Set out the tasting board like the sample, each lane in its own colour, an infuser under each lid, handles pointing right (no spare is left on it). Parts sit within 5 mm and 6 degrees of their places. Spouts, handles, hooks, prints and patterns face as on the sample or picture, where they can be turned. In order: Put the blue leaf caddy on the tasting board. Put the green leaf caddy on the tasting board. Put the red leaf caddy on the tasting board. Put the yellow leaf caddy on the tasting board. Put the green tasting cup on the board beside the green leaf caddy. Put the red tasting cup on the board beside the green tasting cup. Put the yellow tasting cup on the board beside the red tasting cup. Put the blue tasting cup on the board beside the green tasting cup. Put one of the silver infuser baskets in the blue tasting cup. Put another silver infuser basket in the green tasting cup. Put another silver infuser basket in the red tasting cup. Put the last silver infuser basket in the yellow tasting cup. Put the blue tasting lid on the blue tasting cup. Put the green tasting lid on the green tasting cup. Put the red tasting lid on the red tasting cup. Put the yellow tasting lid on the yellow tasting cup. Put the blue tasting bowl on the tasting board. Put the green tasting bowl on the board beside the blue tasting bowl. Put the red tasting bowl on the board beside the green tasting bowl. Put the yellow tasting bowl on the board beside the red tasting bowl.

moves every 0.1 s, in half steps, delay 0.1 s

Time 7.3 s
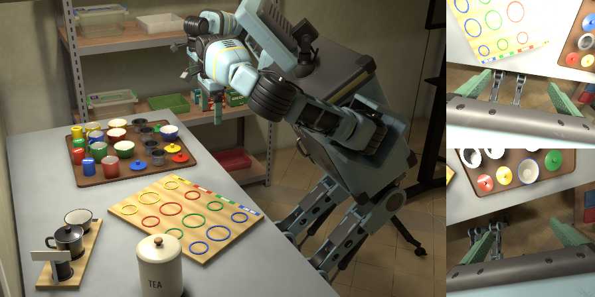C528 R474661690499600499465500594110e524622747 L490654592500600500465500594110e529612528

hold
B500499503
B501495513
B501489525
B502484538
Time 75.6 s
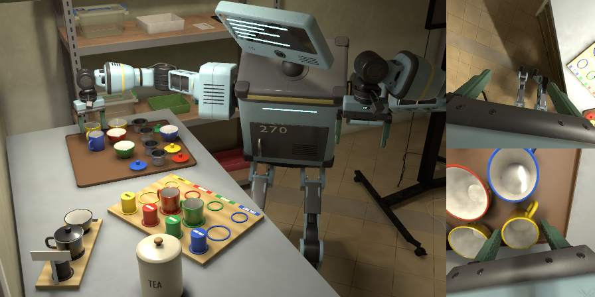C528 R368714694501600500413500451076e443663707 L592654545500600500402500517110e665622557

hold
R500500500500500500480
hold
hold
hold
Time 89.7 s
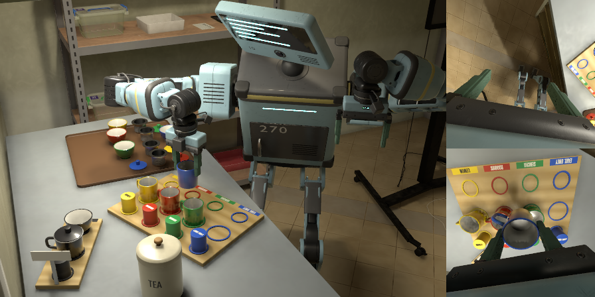C528 R476682554500600500592500461061e420638606 L592654545500600500402500517110e665622557

R574490418500438500500e561484405
R570500420500454498500e562494415
R565516427498470498500e561504425
R545544449498484500500
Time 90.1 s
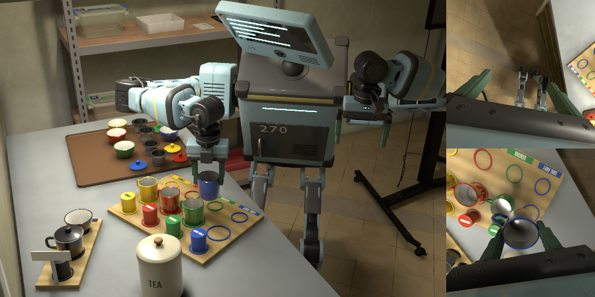C528 R491682537500600500600500496061e433636587 L592654545500600500402500517110e665622557

R522572476
R507584491
R500588500500502498500
R500568502e500516498
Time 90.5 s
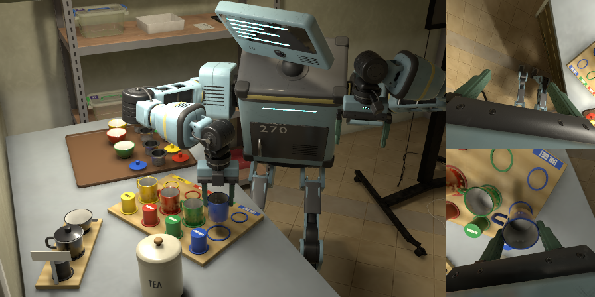C528 R495700533500600500600500499061e436643583 L592654545500600500402500517110e665622557

R498540500e500502500
R500516500
hold
hold
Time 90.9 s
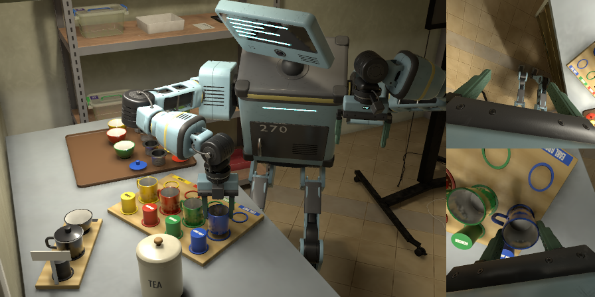C528 R495705533500600500600500498061e436643583 L592654545500600500402500517110e665622557

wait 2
R498508500
R498516498498500500500
R498518498
R500514500
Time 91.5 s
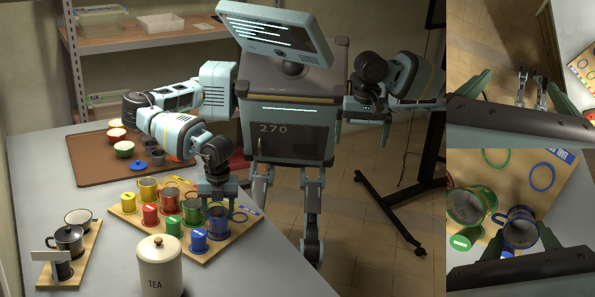C528 R494708533500600499600500498061e436644583 L592654545500600500402500517110e665622557

R500510500
hold
R500502500
hold
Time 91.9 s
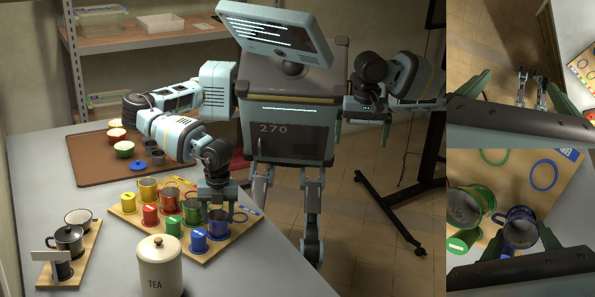C528 R494709533500600499600500498061e436645583 L592654545500600500402500517110e665622557

hold
R500502500500500500511
hold
hold
hold
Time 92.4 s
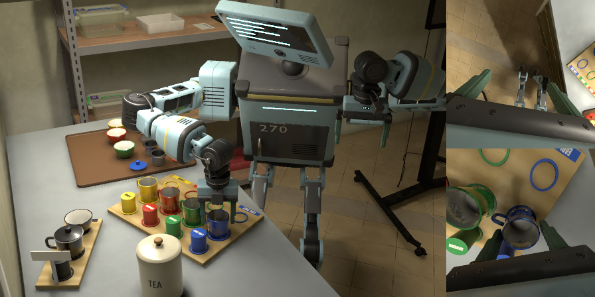C528 R494710533500600499600500498072e436645583 L592654545500600500402500517110e665622557

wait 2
R500482500
R500462500
R500448500
R500448500e500480502
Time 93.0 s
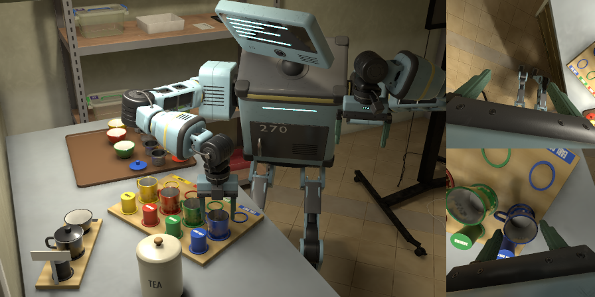C528 R494703533500600499600500498072e436641583 L592654545500600500402500517110e665622557

R500466500e500490502
hold
hold
hold
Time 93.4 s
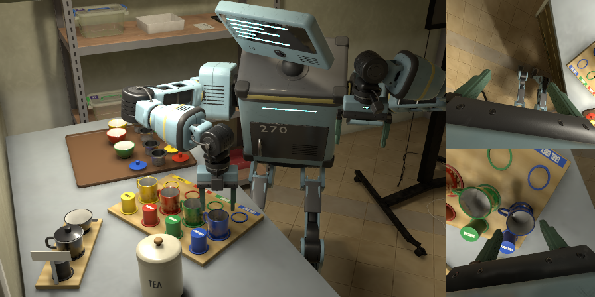C528 R494699533500600499600500498072e436640583 L592654545500600500402500517110e665622557

hold
B499503498
B498509494
B496516490
B495523487
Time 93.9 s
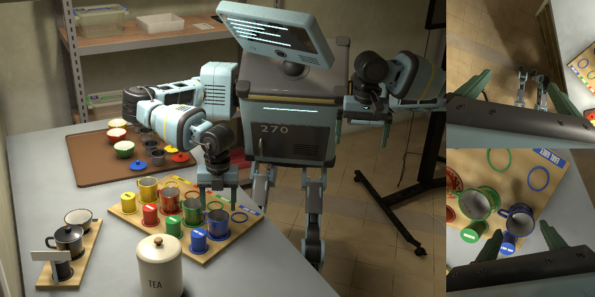C528 R496699535500600499600500496072e438640586 L595654545500600500402500519110e667622556

R502498500 B494528484
B493531481
B493533479
B493534479
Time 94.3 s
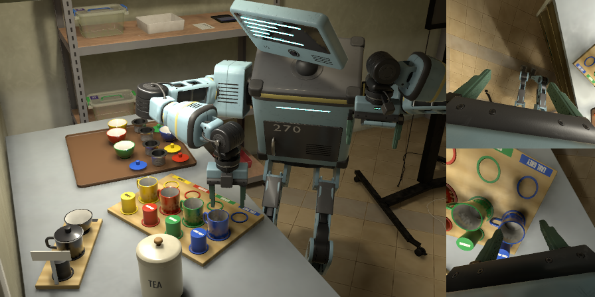C528 R503698538500600499600500491072e448640593 L602654543500600500403500524110e675622550

B493534480
B493533481
B493530482
B494526484
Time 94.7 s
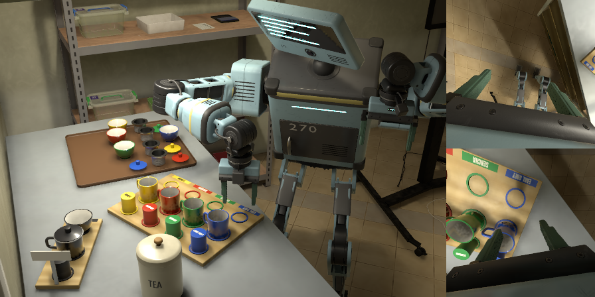C528 R511698542500600499599500485072e460640600 L610654541500600500405500530110e683622544

B495520487
B497514491
B498508495
hold
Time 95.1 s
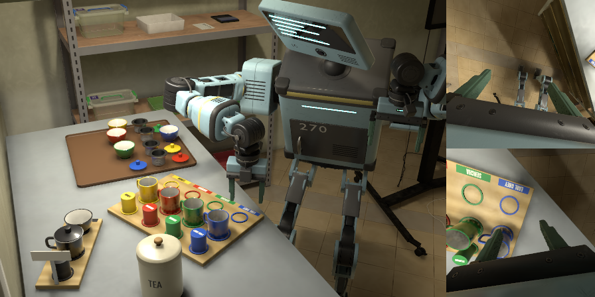C528 R515698544500600499598500482072e465640603 L614654540500600500406500533110e687622541

hold
hold
hold
hold
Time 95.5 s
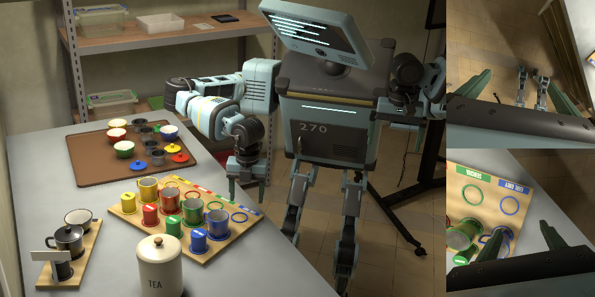C528 R515699544500600499598500482072e465640603 L614654540500600500406500533110e687622541

R489500515
R473502535500502500500
R454504559500514500500
R439506577500526500510
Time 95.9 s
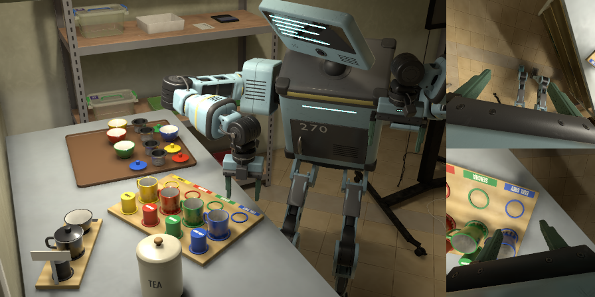C528 R508699553499600499597500476072e460640611 L614654540500600500406500533110e687622541

R432506585500534500500e452516597
R434506585500538500500
R432506585502542500500
R432506585502546500500
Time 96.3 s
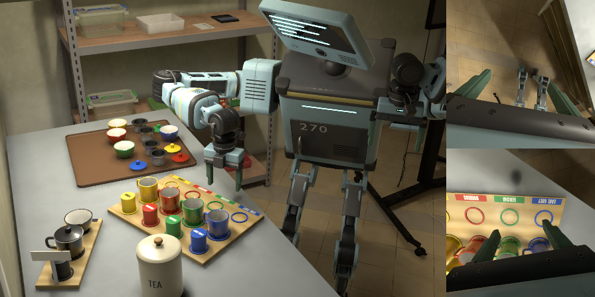C528 R495700570500600499588500452082e451642633 L614654540500600500406500533110e687622541

R432506585502548500500
R434506587502550500500
R434506585502552502500
R432506585502552502500
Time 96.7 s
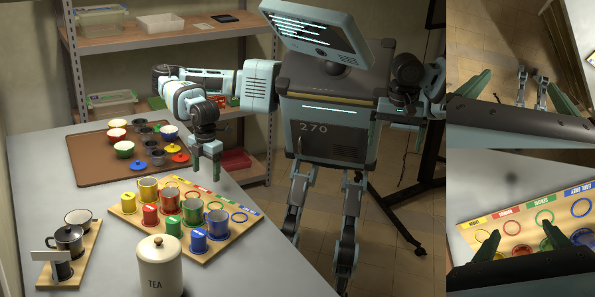C528 R481702589500600499564500423082e449647659 L614654540500600500406500533110e687622541

R432506585500552500500
R432506585500552500500
R432506585502552502500e533528603
R432506585502550502500e540520596
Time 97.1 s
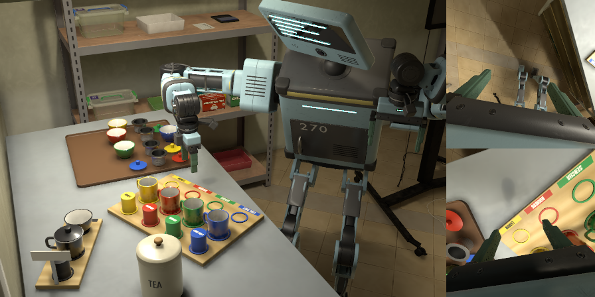C528 R464704610500600500525500403082e455654684 L614654540500600500406500533110e687622541

R432506585500546500500
R432506585500544500500
R432506585502542500500
R434506583502538502500
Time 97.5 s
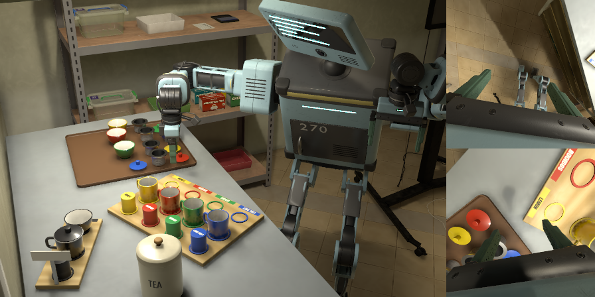C528 R450705629500600500492500400082e465658702 L614654540500600500406500533110e687623541

R437506577500530502500
R445506568500522500500
R461504548
R475502531
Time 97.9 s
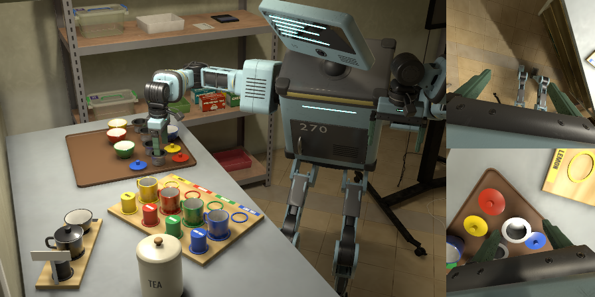C528 R440706641501600500479500402082e473661710 L614654540500600500406500533110e687623541

R489500513500500502500
R496500504
hold
hold
R500514500e500494500
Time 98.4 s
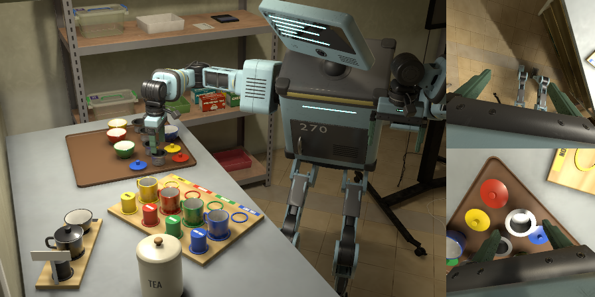C528 R439706643500600500479500402082e474661711 L614654540500600500406500533110e687623541

R498526500e500494500
R498534500
R500536500
R500530500
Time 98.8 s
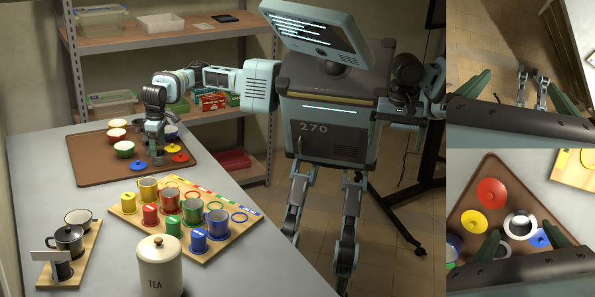C528 R439712643500600500479500402082e474661711 L614654540500600500406500533110e687622541

R500518500
R500508500
hold
hold
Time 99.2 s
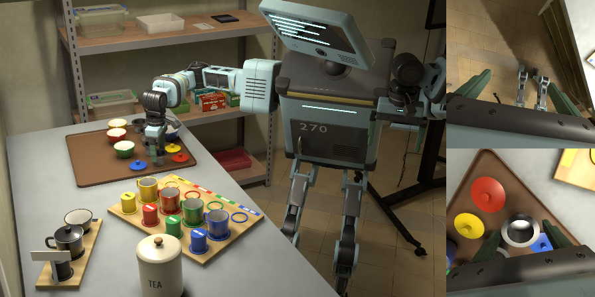C528 R439716643500600500479500402082e474661712 L614654540500600500406500533110e687622541

R500500500
R500500500500500500481
hold
hold
R500500500500500500492
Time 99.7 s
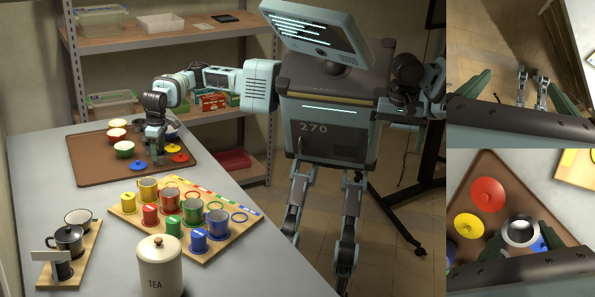C528 R439716643500600500479500402067e474661712 L614654540500600500406500533110e687622541

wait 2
R500482498500500500490
R503462494
R513458475
R523464453
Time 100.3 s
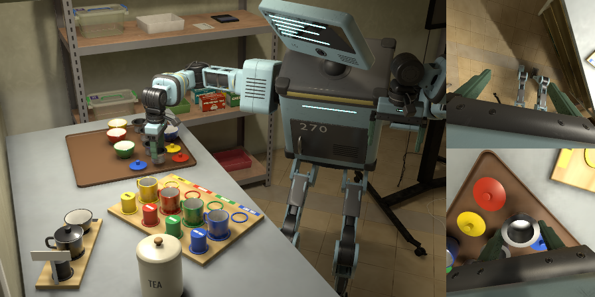C528 R440709641500600500479499402067e473661710 L614654540500600500406500533110e687622541

R535470430
R545474413
R551478406
R551478404
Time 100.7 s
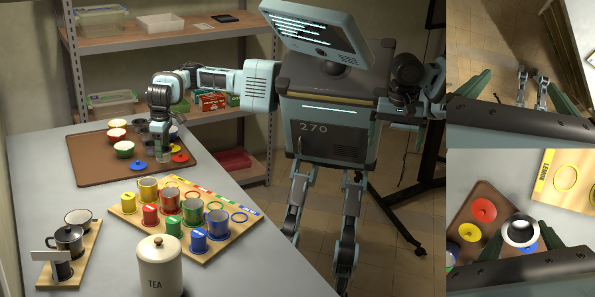C528 R447704626500600500479500402067e463658698 L614654540500600500406500533110e687622541

R549478405
R549478407500500498500
R549478407
R549478405
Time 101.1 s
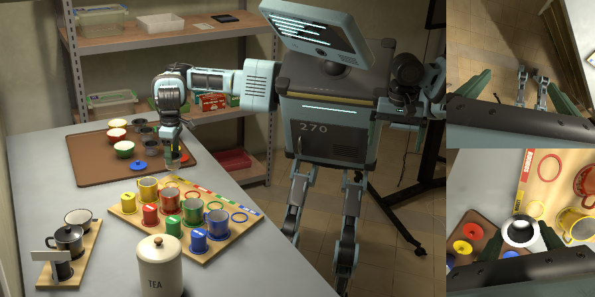C528 R459698603500600500479500402067e453652679 L614654540500600500406500533110e687622541

R551478404
R549478405
R549478407e489474395
R549480407
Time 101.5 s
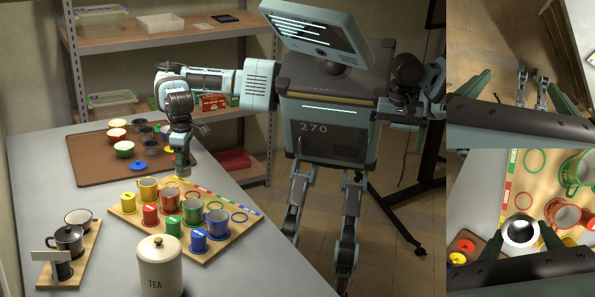C528 R470693582500600500479500402067e449644655 L614654540500600500406500533110e687622541

R549484407
R549484405
R551490404
R550494402e529488394
